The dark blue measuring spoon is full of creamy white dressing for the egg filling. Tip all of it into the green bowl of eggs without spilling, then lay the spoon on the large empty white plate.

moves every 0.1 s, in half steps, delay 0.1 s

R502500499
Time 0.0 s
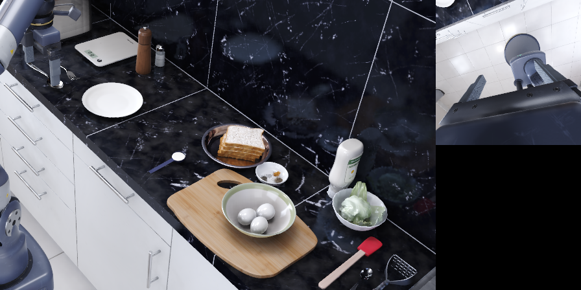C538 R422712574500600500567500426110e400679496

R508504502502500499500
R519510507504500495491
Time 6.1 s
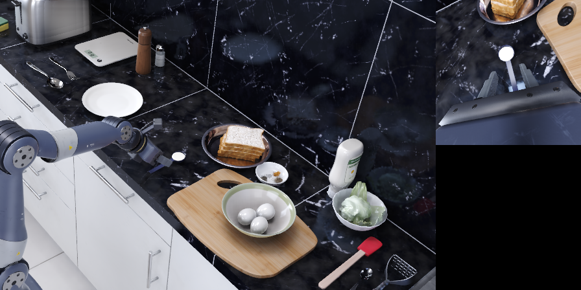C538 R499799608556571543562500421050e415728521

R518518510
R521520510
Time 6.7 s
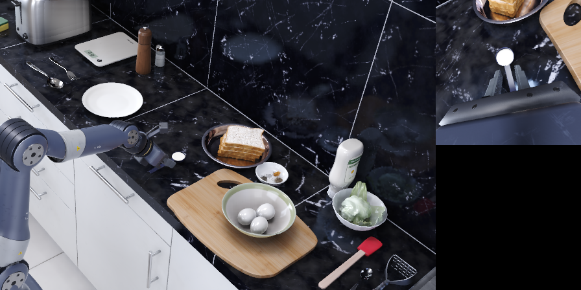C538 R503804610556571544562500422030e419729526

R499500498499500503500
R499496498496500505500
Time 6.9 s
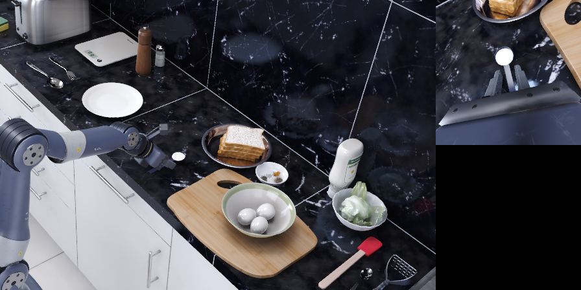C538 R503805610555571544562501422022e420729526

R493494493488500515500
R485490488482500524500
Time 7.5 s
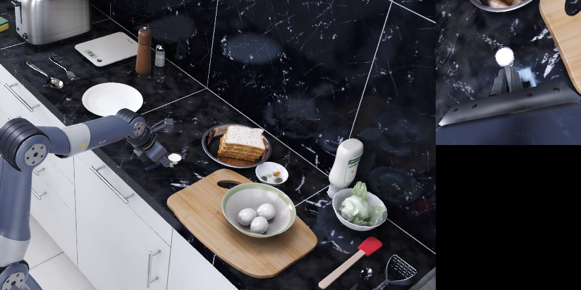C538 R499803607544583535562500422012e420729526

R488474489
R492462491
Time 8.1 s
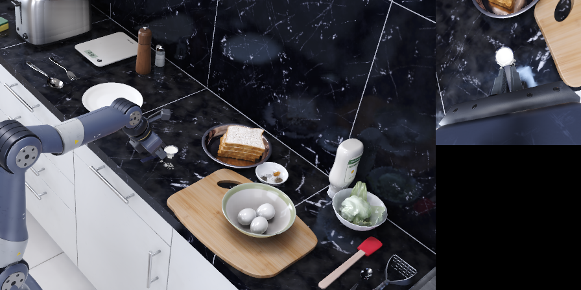C538 R497792605543583534562500421012e416728522

R500488500
hold
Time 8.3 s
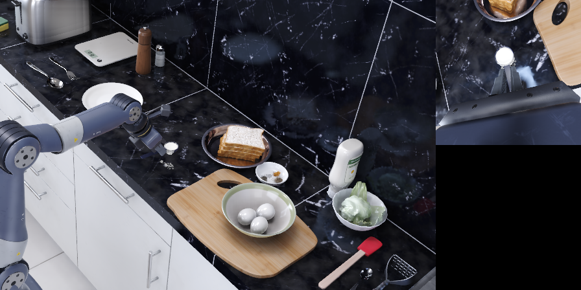C538 R497790605543583534562500421012e416728522

hold
hold
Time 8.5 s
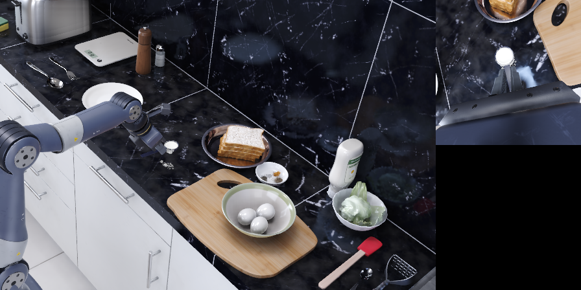C538 R497789605543583534562500421012e416728522

hold
hold
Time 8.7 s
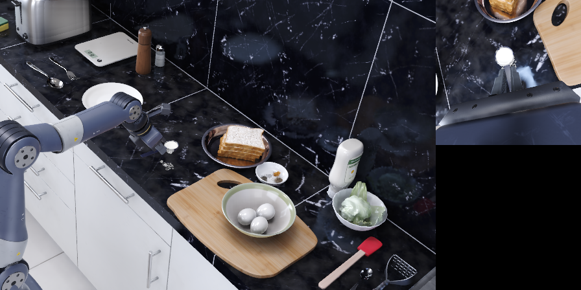C538 R497790605543583534562500421012e416728522

hold
R504496495
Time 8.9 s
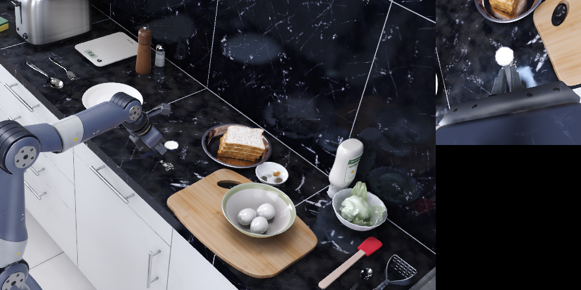C538 R497790605543583534562500421012e416728522

R508494490500502500500
R517488482502504499500
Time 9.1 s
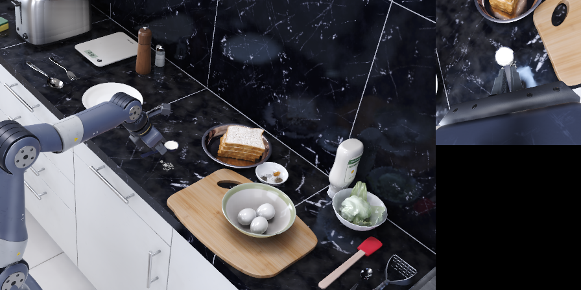C538 R497789605543583534562500421012e416728522

R525484476502506499500
R536478467500510500500
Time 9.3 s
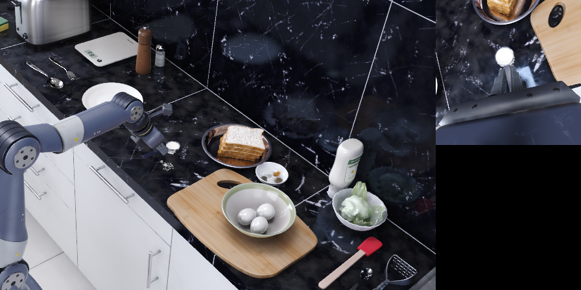C538 R499788603544583534560501420012e416728521

R542476458500512500500
R551476450499514498500
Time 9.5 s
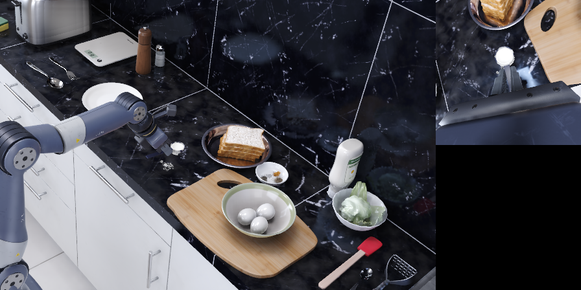C538 R504785599545583532557501418012e417728521

R559476444499516498500
R565480438500518500500
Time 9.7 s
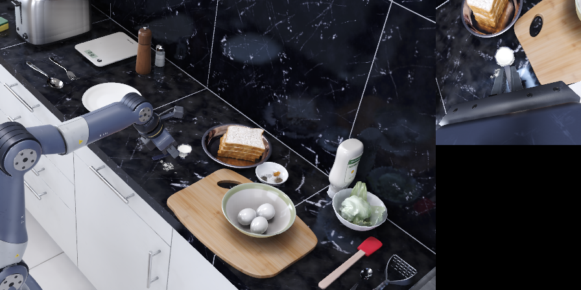C538 R508784595547583530554500416012e418728520

R570484435500520500500
R570488435500520500500
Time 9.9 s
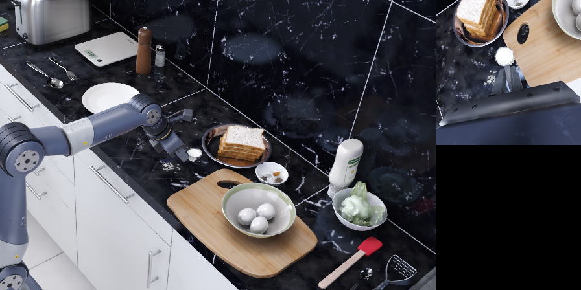C538 R517781587549583526547501412012e421728520

R570492435499518498500
R569498433499518498500
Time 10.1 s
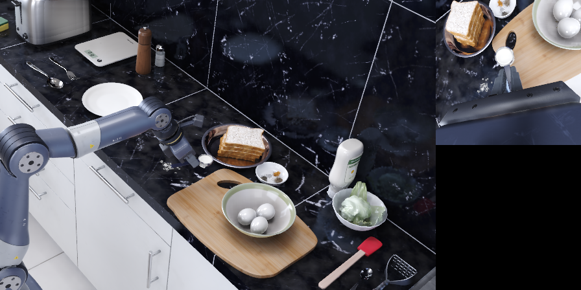C538 R525780580551583523540501408012e424729521

R570498435500520500500
R570498435500520500500
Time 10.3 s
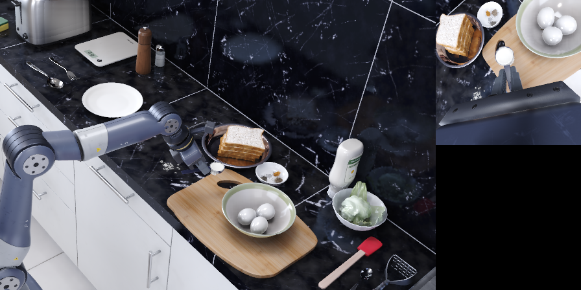C538 R530780574552583520536500407012e426730521

R570500435499520498500
R564500441499518498500
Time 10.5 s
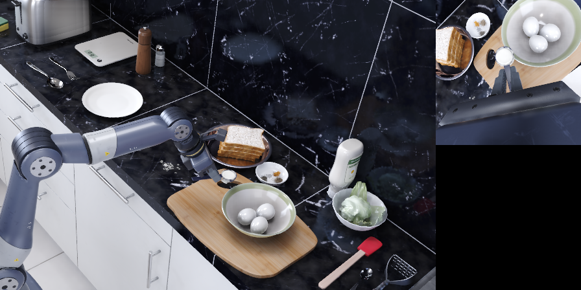C538 R540780566553583515527500404012e433732521

R560498446500516500500
R548498456502512499500
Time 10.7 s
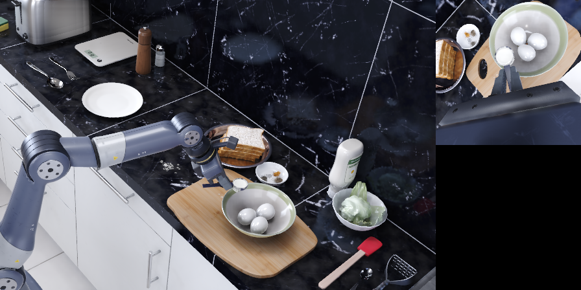C538 R546780561554583512522500402012e435733521

R540500462499510498500
R531498470
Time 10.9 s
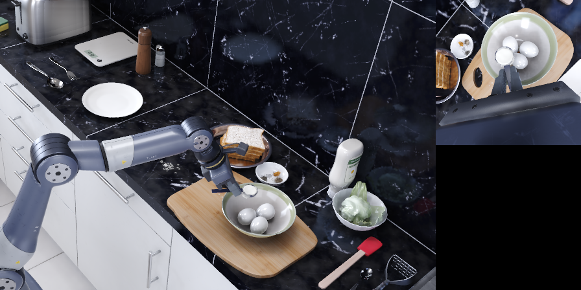C538 R551780556554583510517501401012e440734521

R523498477496502498500
R513498484492496498500
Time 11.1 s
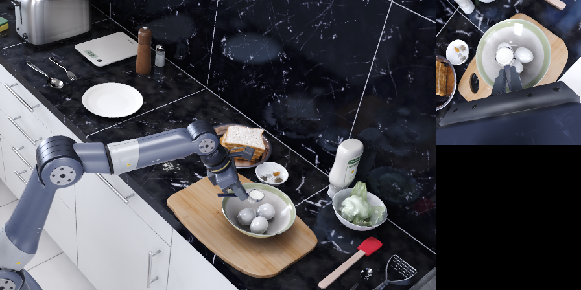C538 R555780553555583508515500401012e442736521

R505498489484486498500
R502498489480478499500
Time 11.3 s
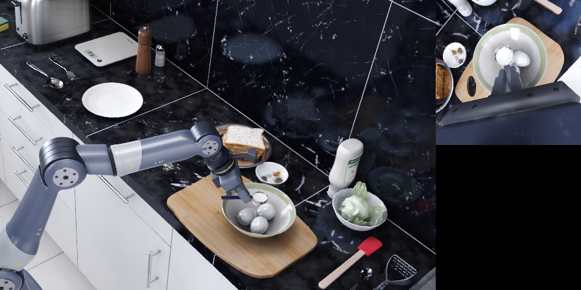C538 R557780551555583506517495402012e444736521

R501496490474472498500
R502496489470468498500
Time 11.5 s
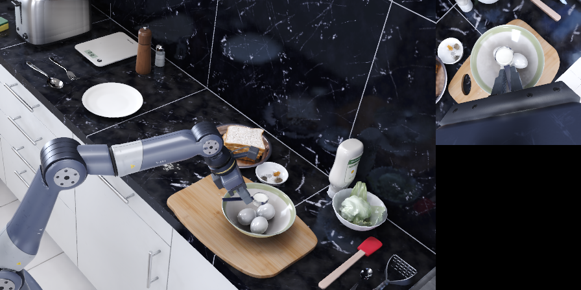C538 R557780549555583504526487404012e444736521

R502494489467464498500
R504494488465462497500
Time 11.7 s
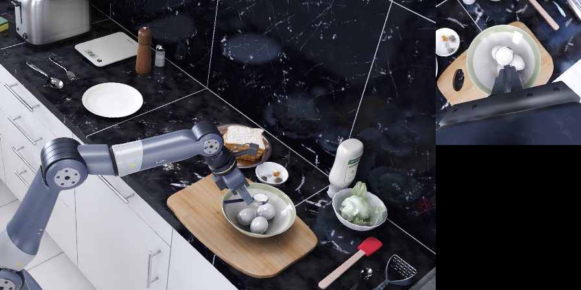C538 R558780548556583501538475411012e444737521

R505494489465462497500
R505494489462464494500
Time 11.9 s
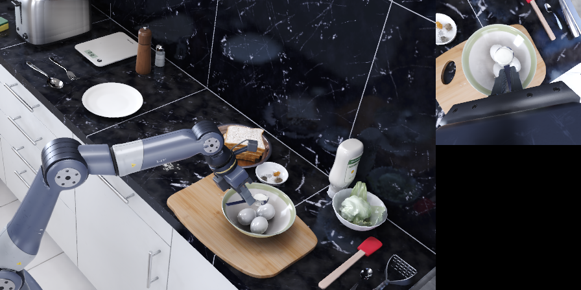C538 R558779547557582498550464422012e445737521

R506494491461464492500
R504492492460464490500
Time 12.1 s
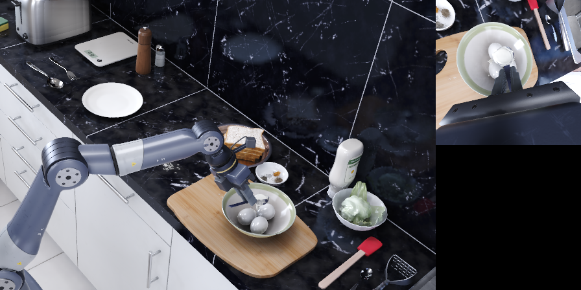C538 R559779546559580494559452436012e444736522

R504492492458466487500
R506490494454468485500
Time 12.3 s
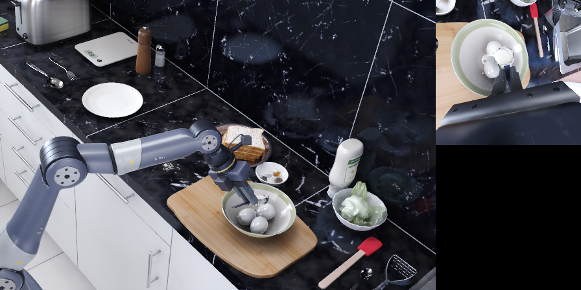C538 R560778545563577491565441452012e442736522

R505490497451470484500
R505490497451472484500
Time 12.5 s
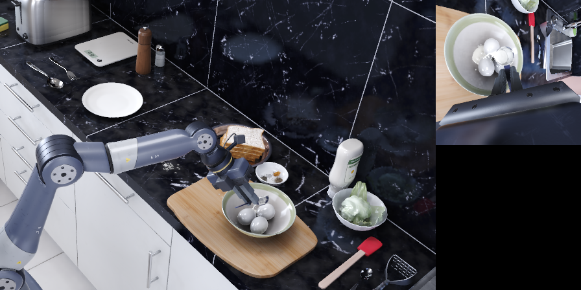C538 R560777545568572487566432467012e441735522

R504488499447474482500
R502488503443478482500
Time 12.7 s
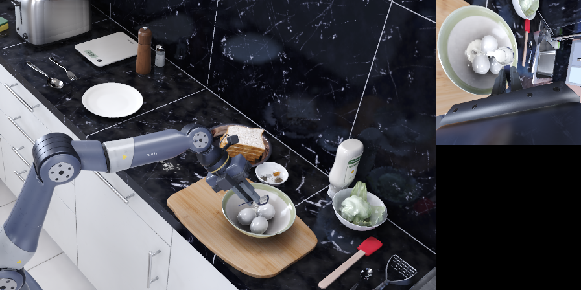C538 R561776545575563481563423493012e439734523

R501488504440480485500
R501486504438484486500
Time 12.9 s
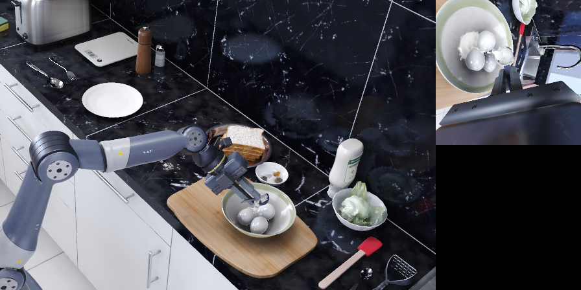C538 R561775546581553474557420516012e438734524

R500486507437488489500
R499490510441492491500
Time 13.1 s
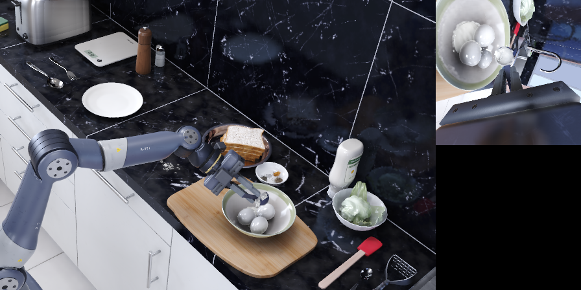C538 R561774546584544470553422533012e437734525

R499492510450494492500
R500492507463496495500
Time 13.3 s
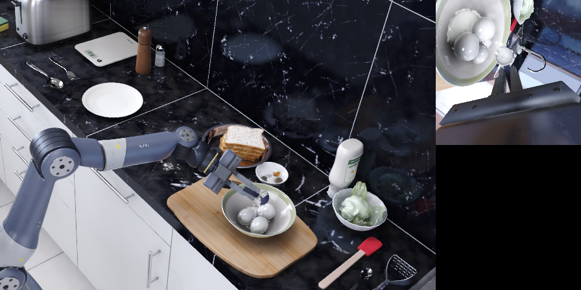C538 R561773548587532463548432556012e439735528

R499494503477500498500
hold
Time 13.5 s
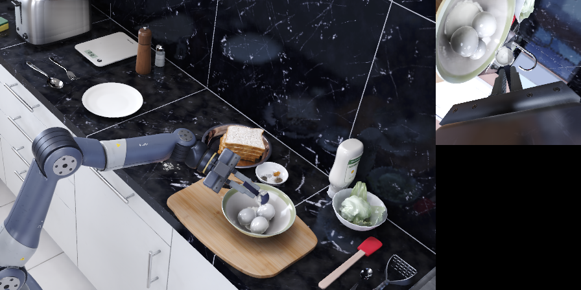C538 R561772548588526460547439564012e439736529

R499498498497500499500
hold
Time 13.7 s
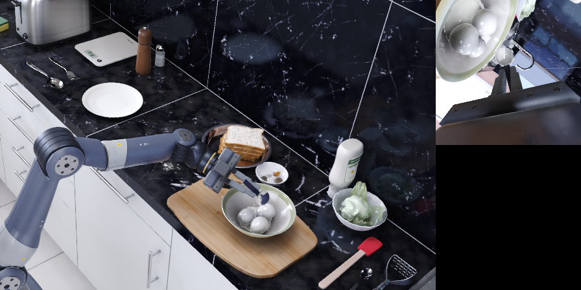C538 R562772549588525459547441565012e440736530

hold
hold
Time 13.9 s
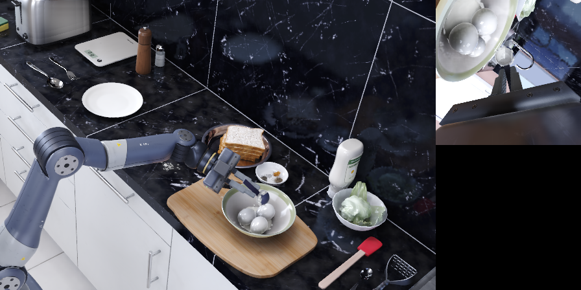C538 R561772549588524460547441566012e440736530

hold
hold
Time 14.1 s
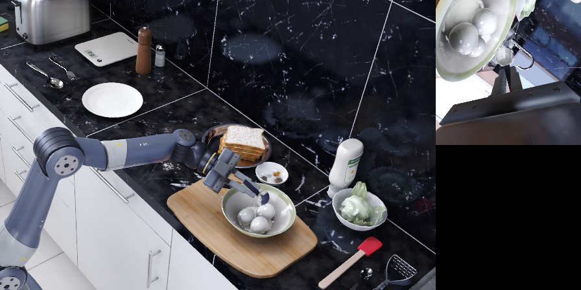C538 R561772549588524460547441566012e440736530

hold
hold
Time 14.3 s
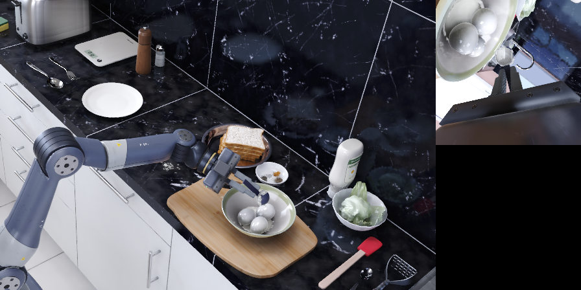C538 R561772549588524460547441566012e440736530

hold
hold
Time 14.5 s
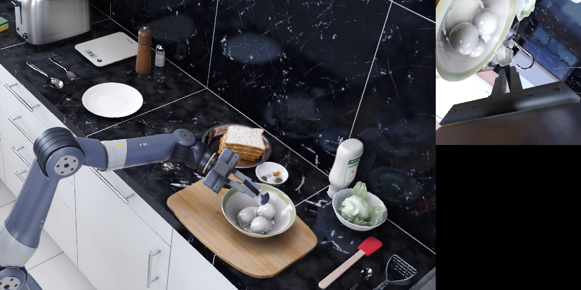C538 R561772549588524459547441566012e440736530

hold
hold
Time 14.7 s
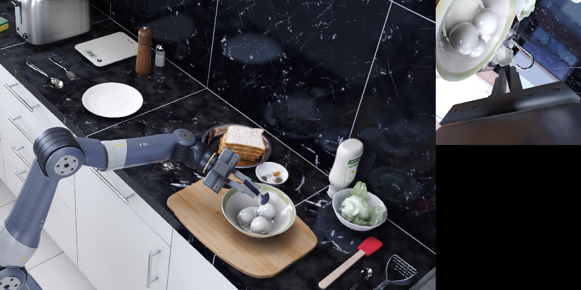C538 R561772549588524460547441566012e440736530

hold
hold
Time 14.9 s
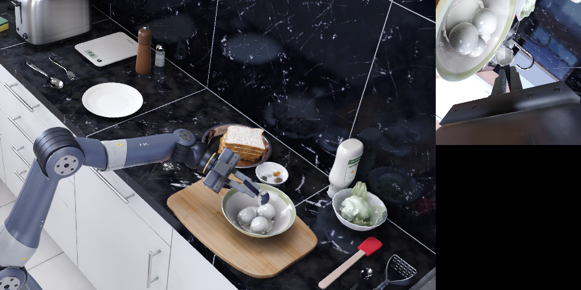C538 R561772549588524460547441565012e440736530

hold
hold
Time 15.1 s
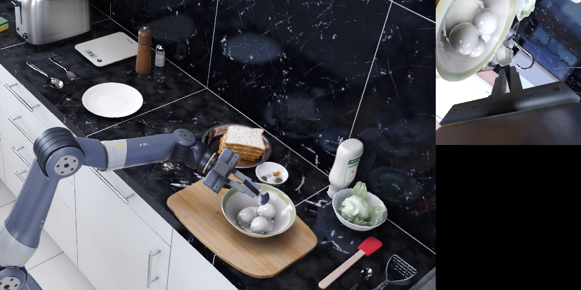C538 R561772549588524460547441565012e440736530

hold
R498502497513502498500
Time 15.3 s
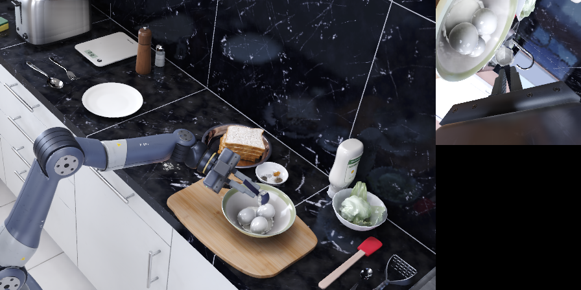C538 R561772549588524460547441565012e440736530

R497504492531506496500
R496508486558510493500
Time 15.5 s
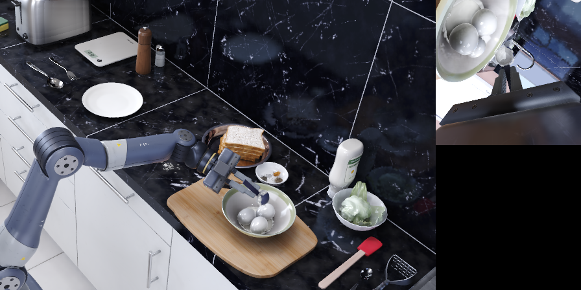C538 R561772548588527460547436560012e439736529

R494514487580516490500
R492516488590520491500
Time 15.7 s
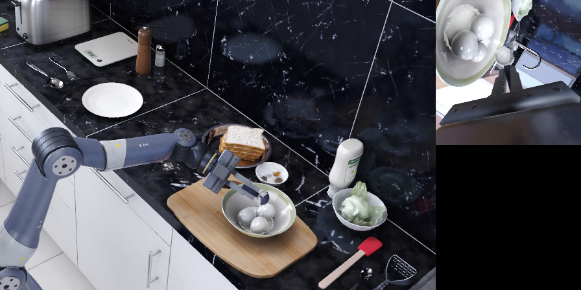C538 R561773547587531462547425547012e438735528

R492518491595524492500
R492518496594528498500
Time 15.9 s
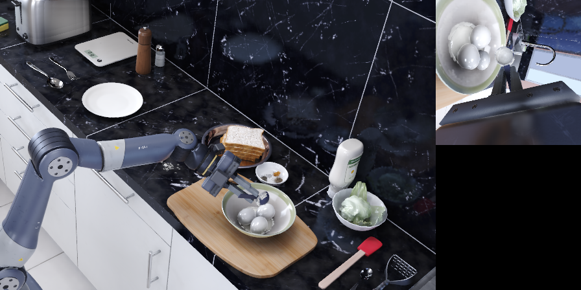C538 R560776546585543470546412506012e436733524

R492516503590532503500
R492514505588536507500
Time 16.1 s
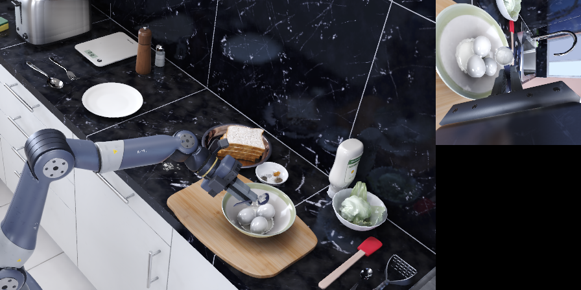C538 R559777546582552477545416470012e436733523

R489510512586540508500
R483508525583544510500
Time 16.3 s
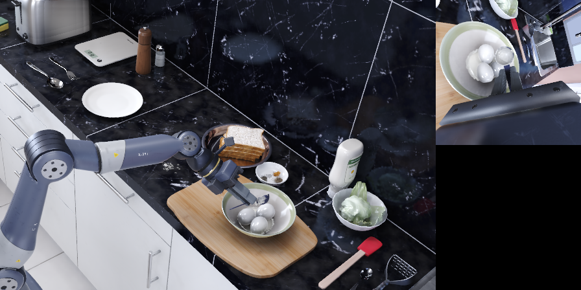C538 R559779546579559482542427445012e436733522

R476504540578546513500
R462502556573548512500
